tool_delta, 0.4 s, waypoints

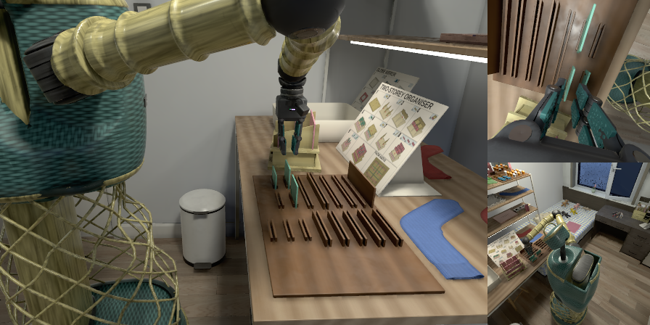R 136 331 971, 1 100 0, -100 1 -4, 22. Base. Camera 460, 0 37 93, 100 -1 0

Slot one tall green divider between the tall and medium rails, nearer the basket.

R503500555499501499500 B500500500
